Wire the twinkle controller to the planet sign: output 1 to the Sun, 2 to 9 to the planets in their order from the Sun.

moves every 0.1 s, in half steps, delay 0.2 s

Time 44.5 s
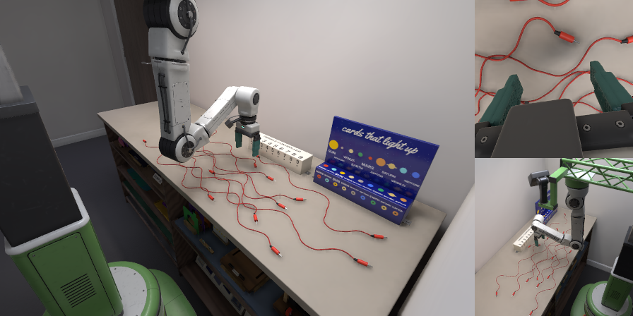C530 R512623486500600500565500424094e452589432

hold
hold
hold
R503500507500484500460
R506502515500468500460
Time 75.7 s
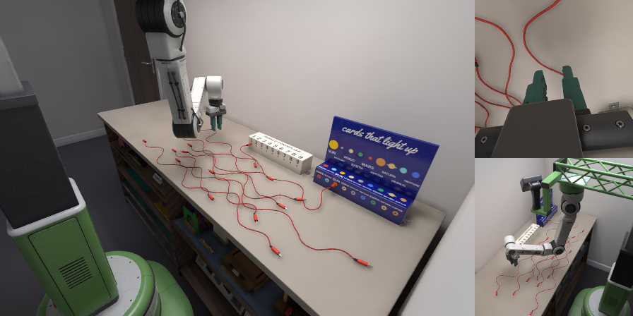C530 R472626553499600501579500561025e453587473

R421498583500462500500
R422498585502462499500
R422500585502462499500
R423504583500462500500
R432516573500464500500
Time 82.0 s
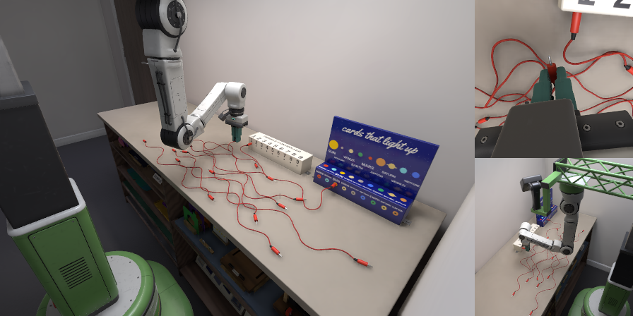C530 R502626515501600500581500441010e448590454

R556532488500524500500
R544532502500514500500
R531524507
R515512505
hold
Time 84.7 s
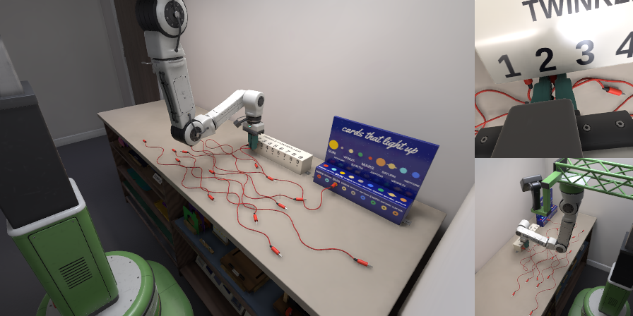C530 R521634515501600500566500425010e456589463

R523494521
hold
hold
hold
hold
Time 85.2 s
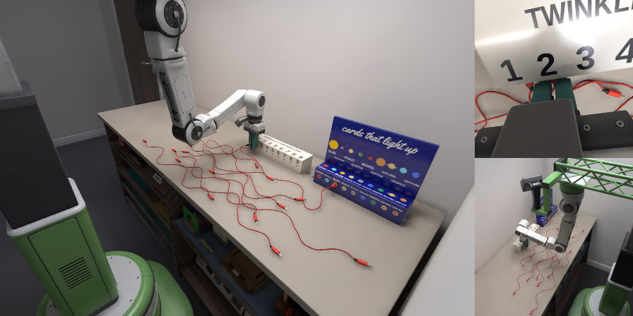C530 R521634515500600500566500425010e456589463

hold
R510496509504502494500
R500500500501502497500
R497500499499500498500
hold
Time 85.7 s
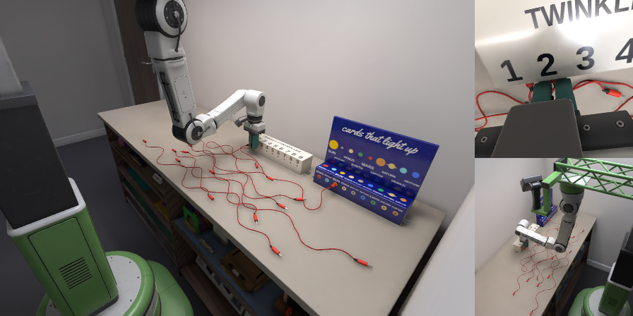C530 R521634515500600500565500424010e456589463

R499500498500500500500
hold
hold
R499500498500500500515
hold
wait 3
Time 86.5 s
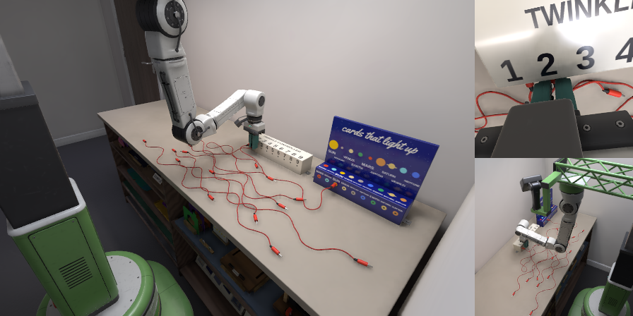C530 R521634515500600500566500425010e456589463

hold
hold
hold
hold
R491490493
R484480487
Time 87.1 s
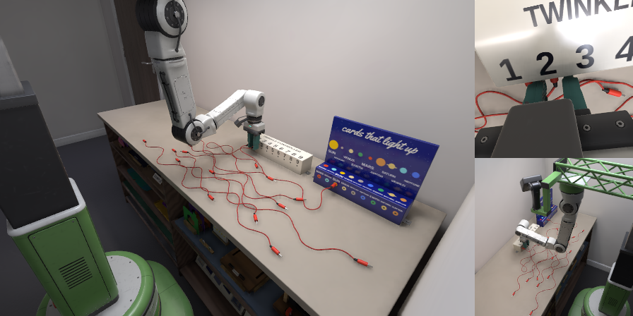C530 R521634515500600500566500425025e456589463

R477470479
R473466476
R477470479
R483478485
hold
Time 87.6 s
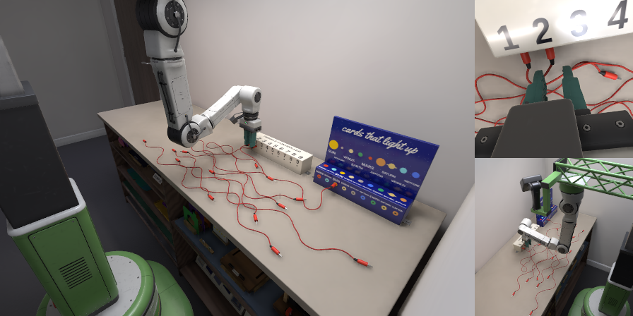C530 R515627510501600500566500425025e452590458

R497496497
hold
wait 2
B500497500
B500486500
B500473500
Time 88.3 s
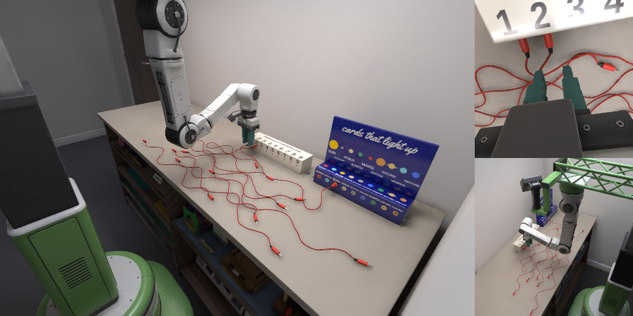C530 R514626509500600500566500425025e451590457

B500461500
B500455499
B500455499
B501460500
B501470500
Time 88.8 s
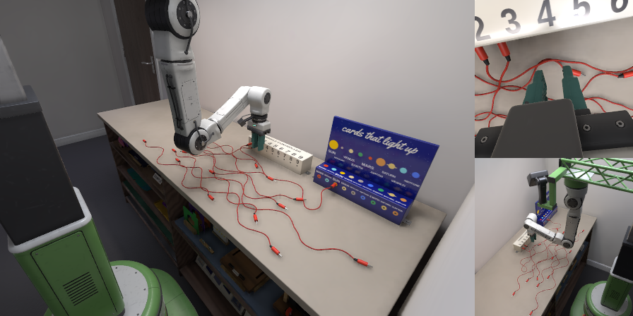C530 R526626495500600500565500424025e462590445

B500483500
hold
hold
hold
hold
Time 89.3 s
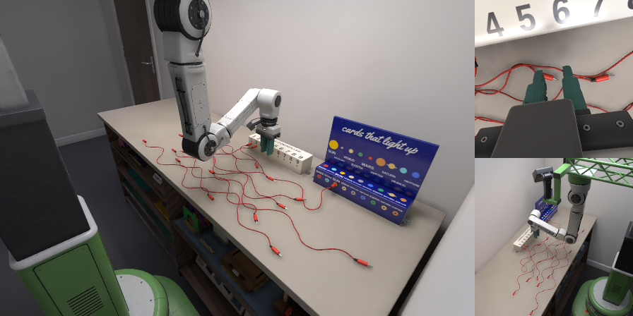C530 R533626487500600500566500424025e470590435

R496500500500516500500
R490500502500534500500
R487498501500540500500
R489498500500540500500
R489500500500540500500
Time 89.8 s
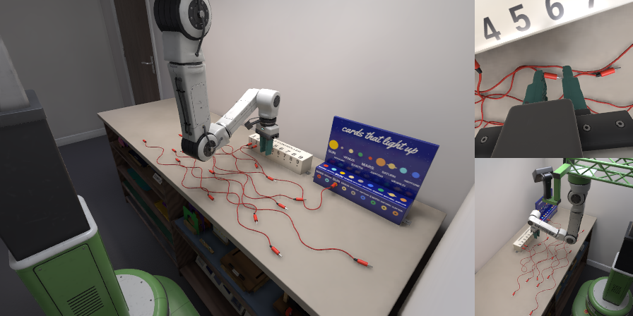C530 R532626487500600500553500415025e470590435

R489500500500540500500
R487500501500540500500
R487500501500540500500
R489502500500538500500
R489502500502538499500
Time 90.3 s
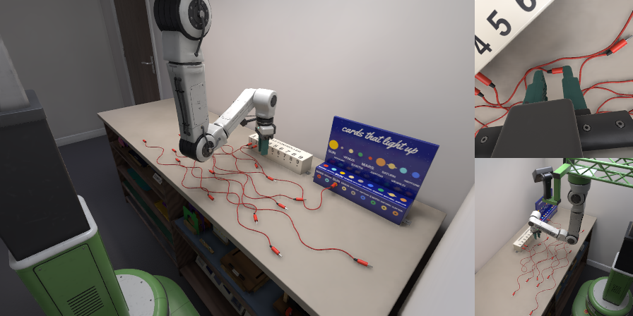C530 R529626487500600500516500401025e468590433

R489500500502540499500
R489500500500540500500
R489502500500540500500
R489504500501538502500
R490504502501538502500
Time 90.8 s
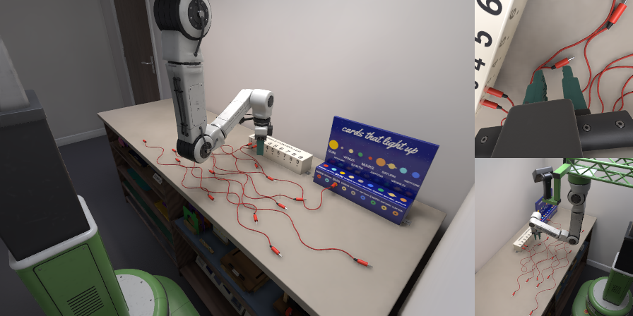C530 R526626487501600500480500402025e466590431

R490504502500540500500
R490506502500540500500
R491506499500540500500
R491508499500538500500
R491508499500538500500
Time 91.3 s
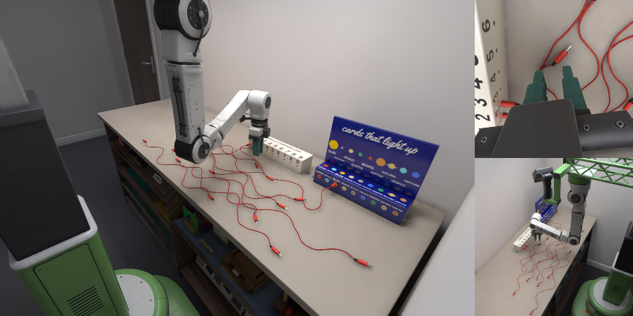C530 R523628488500600500446500416025e465590430

R494510500500540500500
R496510500500540500500
R496510501500540500500
R496510501500538500500
R498510501500538500500
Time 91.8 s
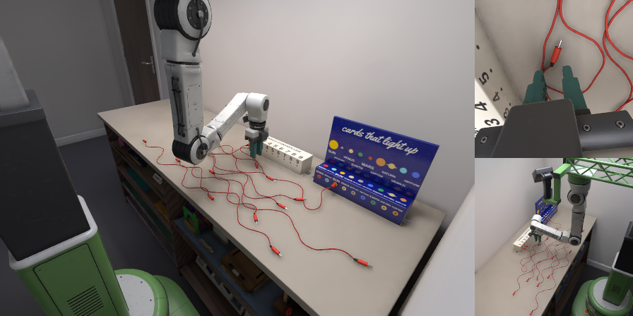C530 R522630488500600500422500437025e464590430

R499510498500540500500
R500510500500540500500
R500510500500538500500
R500510500500538500500
R500510500500536500500
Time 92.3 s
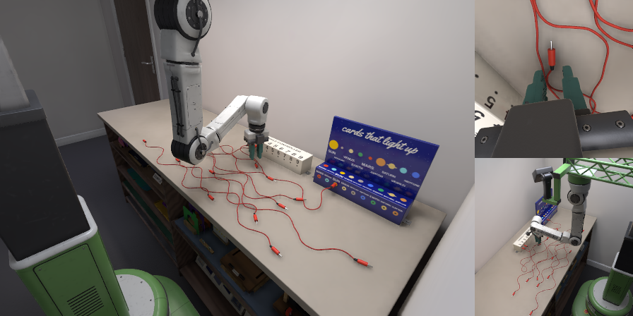C530 R521633488500600500404500472025e463590429

R500506500500524500500
hold
hold
R506500493500490500500
R511500489500482500500
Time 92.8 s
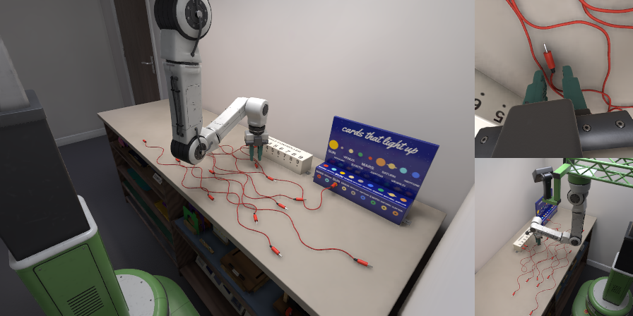C530 R521635488500600500401500489025e462590429

R507500491502486499500
hold
hold
hold
R500516500493500499500
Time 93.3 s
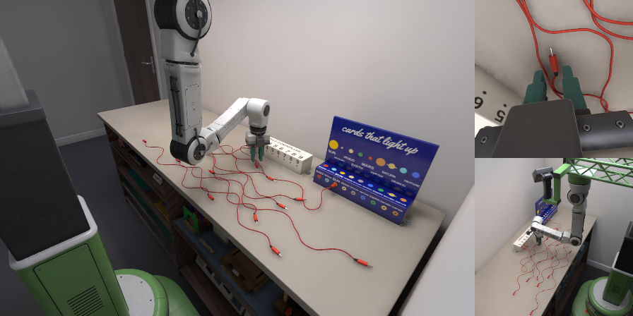C530 R523635486500600501402500481025e462590429

R499530498488498498500
R498534501491498499500
R500528500
R500516500
hold
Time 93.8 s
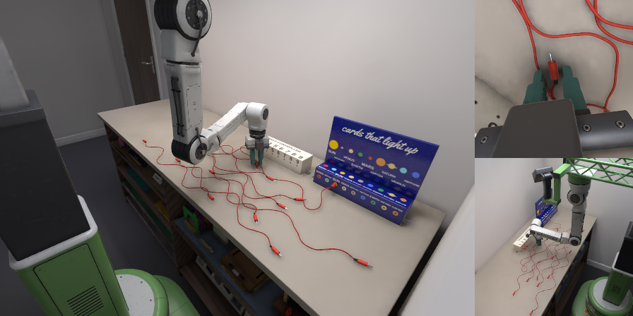C530 R523641486501600495402500480025e463590430

hold
R500500500500500500475
hold
hold
hold
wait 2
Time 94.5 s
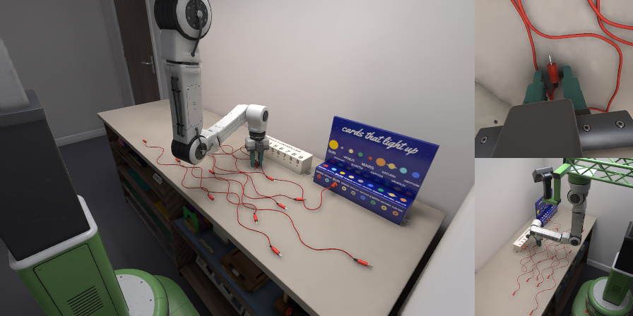C530 R523642486501600495402500480025e463590430

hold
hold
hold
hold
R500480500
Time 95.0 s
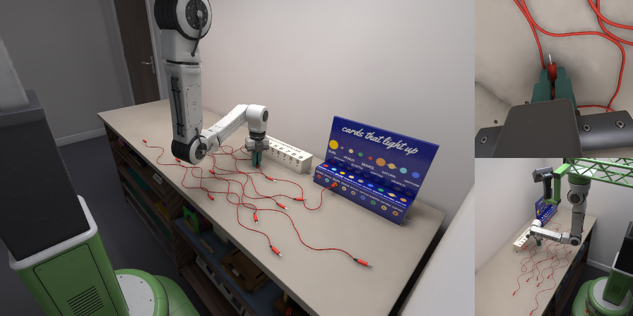C530 R523642486501600495402500480010e463590430

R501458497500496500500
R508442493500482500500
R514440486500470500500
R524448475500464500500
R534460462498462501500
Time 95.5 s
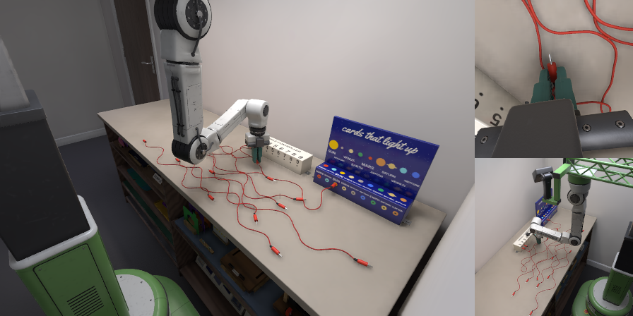C530 R523635485501600495403500475010e463590430

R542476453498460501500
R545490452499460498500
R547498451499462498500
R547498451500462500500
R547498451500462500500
